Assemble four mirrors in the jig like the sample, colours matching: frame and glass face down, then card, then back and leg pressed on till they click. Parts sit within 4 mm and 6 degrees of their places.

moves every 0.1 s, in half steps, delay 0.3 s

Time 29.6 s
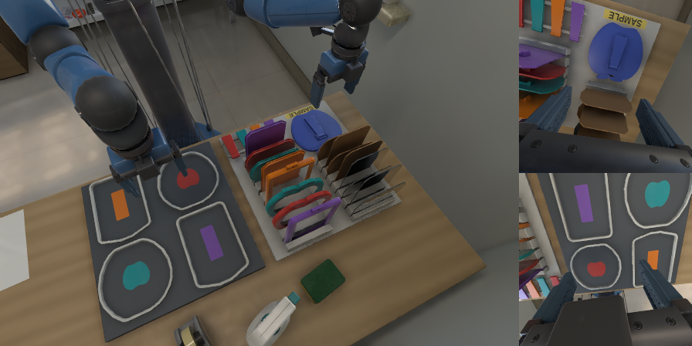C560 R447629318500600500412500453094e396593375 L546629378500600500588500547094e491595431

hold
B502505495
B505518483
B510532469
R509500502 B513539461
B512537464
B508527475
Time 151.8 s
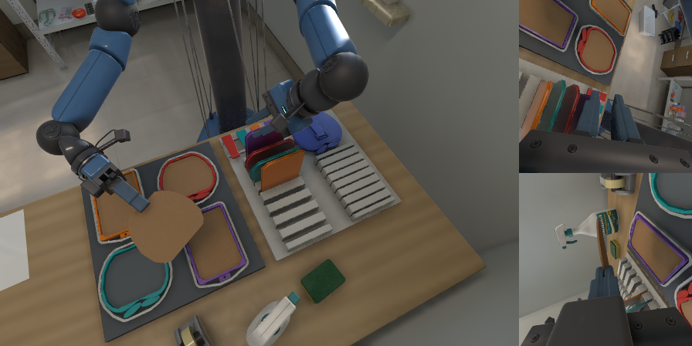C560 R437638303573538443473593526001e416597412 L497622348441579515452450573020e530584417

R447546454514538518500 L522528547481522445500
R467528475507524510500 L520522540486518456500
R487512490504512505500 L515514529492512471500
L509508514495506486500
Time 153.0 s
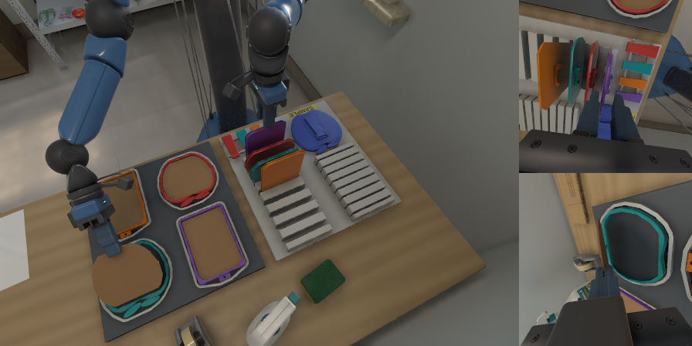C560 R419657286533562429475579556001e415592401 L504633362500600499459501591020e520595438

R500516500 L502530501
R500510500500500500529 L502516501502500501480
R500504500 L500506500
hold
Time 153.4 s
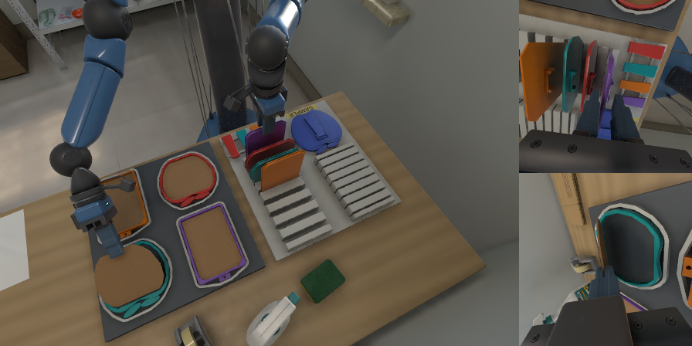C560 R418660286533562428474579556001e415592400 L504641362500600500459500591020e520596439

L499500502
hold
hold
hold
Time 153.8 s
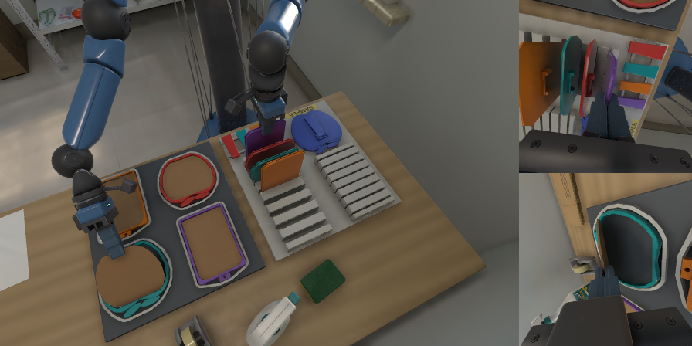C560 R419661286533562428475579556010e415591399 L504642362500600501459499591005e520596439

L500500500500500500500
R499502502502500501500 L500496500
R496514505509500504500 L497482500498500503500
R497528508518500509500 L496464499496500509500
R496542509526500512500 L489446494490500523500
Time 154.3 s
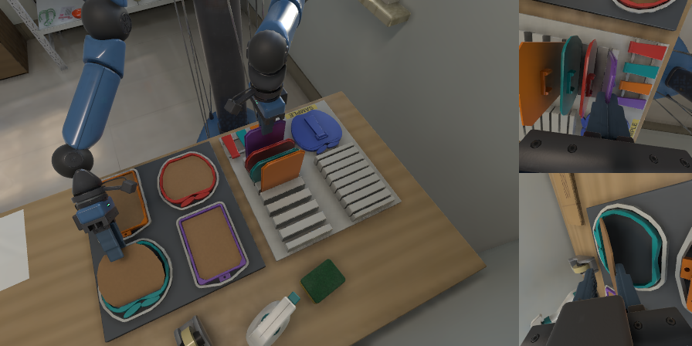C560 R419661286532562428474579556030e415591399 L504642362500600500459500591005e520596439

R496548512532500514500 L482434491484500538500
R497538510526500512500 L476430489477500550500
R497524510517500508500 L473430487475500556500
R495512514 L471434483480498560500
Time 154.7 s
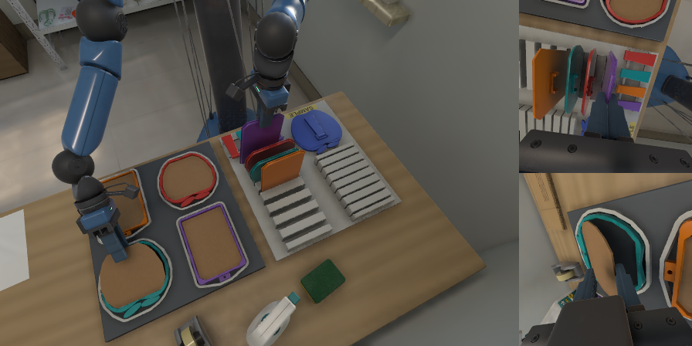C560 R418669288528574439469567568030e415589395 L502633361487599494459500591005e522596440

R492500514503500502500 L470446477491494558500
R489494517 L474464468512492554500
R492486517 L483480457532490550500
R501472518496494495500 L496486449543490546500
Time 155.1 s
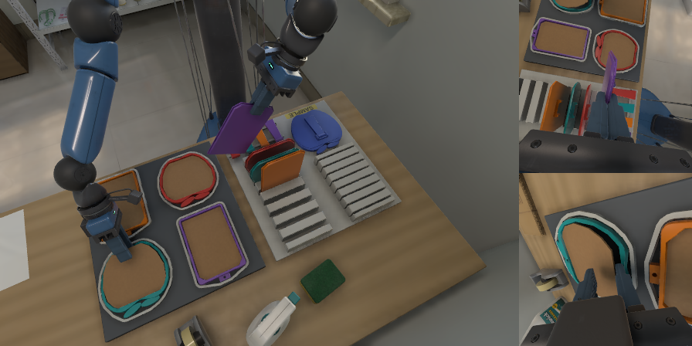C560 R417673290524582448466558574030e415585389 L496619358448583480458496591005e527598445

R513452520496486489494 L510484450549490545500
R531436529490474480500 L520476455550490543500
R545422540482462471500 L523470460550490543500
R552416550475454466500 L515468467550490543500
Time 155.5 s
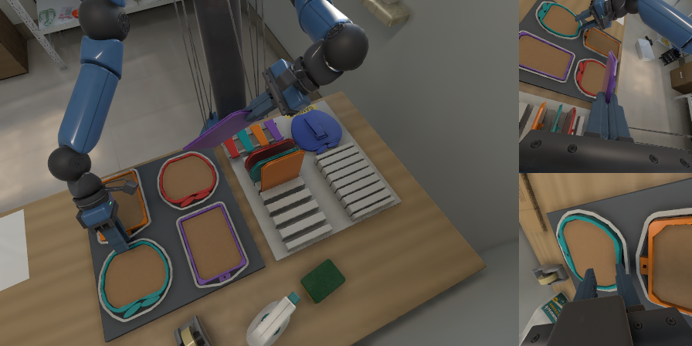C560 R416668294527581448465559573030e415590396 L493614348422562493460458581005e531593433

R552412557471450463500 L505470471548492542500
R547410564466452462500 L490478477545494537500
R543410566462454461500 L483486482537494531500
R541410569459456461500 L484492491524496518500
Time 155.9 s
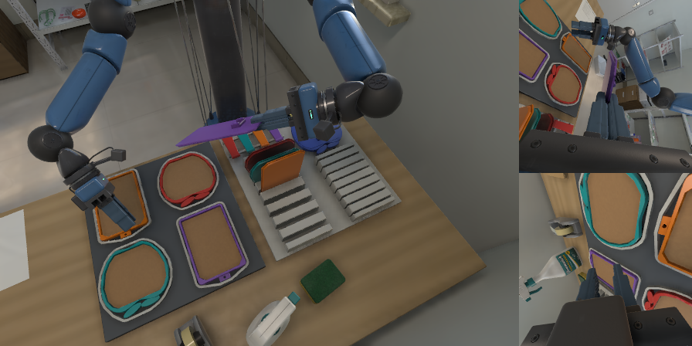C560 R426651304558564450461576552024e414595407 L497608339405532506476419554005e537582416

R541410572455458463500 L492496497510498507500
R544412574454458465500
R546414575454460465500
R545424572457462467500 L499500502500500500500
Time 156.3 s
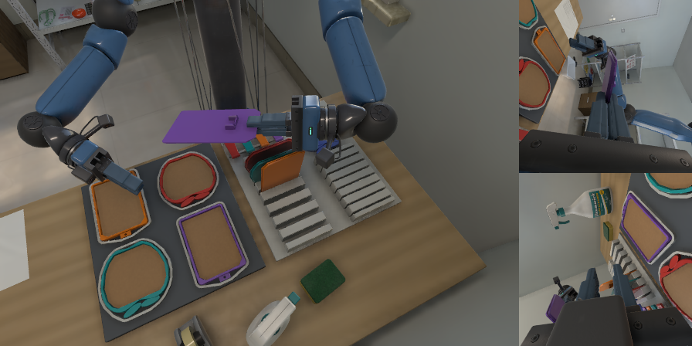C560 R435632318586531460473595515024e413597414 L494605336401512508491406533005e539573406

R543436566460466470500
R532454547473476477500
R518474526484486485500 L500500500
R509488512492492494500
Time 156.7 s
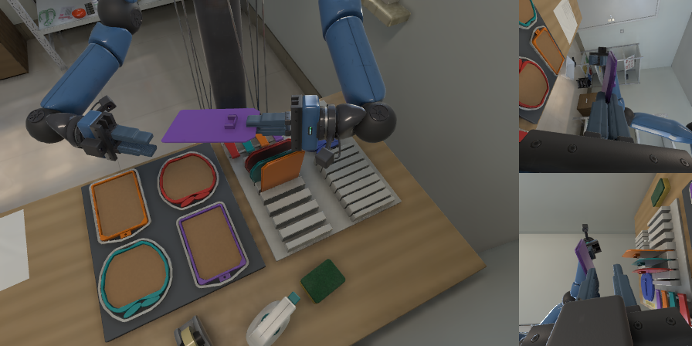C560 R445615334598499483497597478024e415598417 L494604336401511508492406533005e539573406

R502496504
hold
hold
R516498499
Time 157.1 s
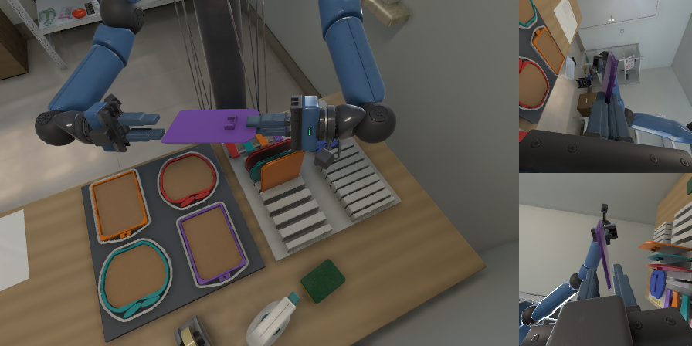C560 R449610339599489493508594467024e416599417 L494605336401511508492406533005e539573406

R532496497
R541494496
R542492497
R531496499
R516498499501500498476
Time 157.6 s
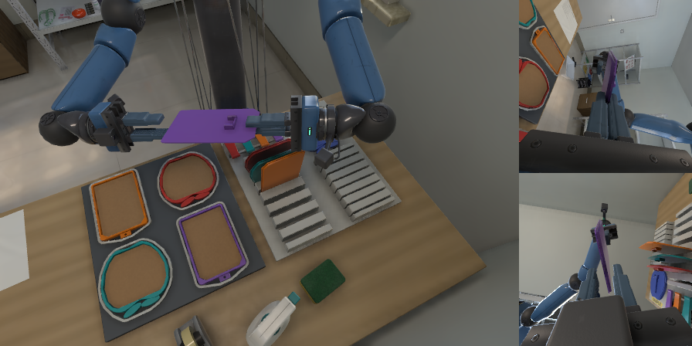C560 R452610339599489493508594468024e417599418 L494605336401512508492406533005e539573406

hold
hold
hold
hold
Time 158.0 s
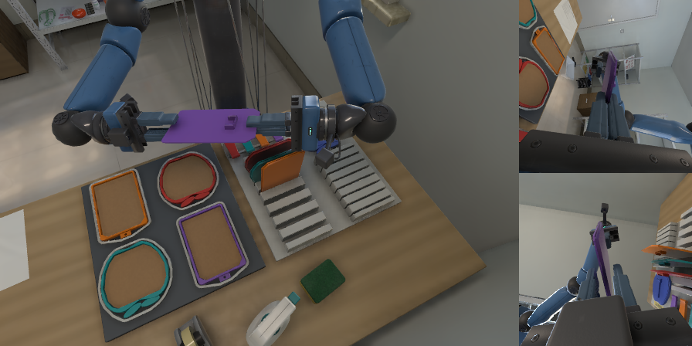C560 R459609338599489493508594468024e419599419 L494605336401511508492406533005e539573406

hold
hold
L500498503500500503500
L499498502502500501515
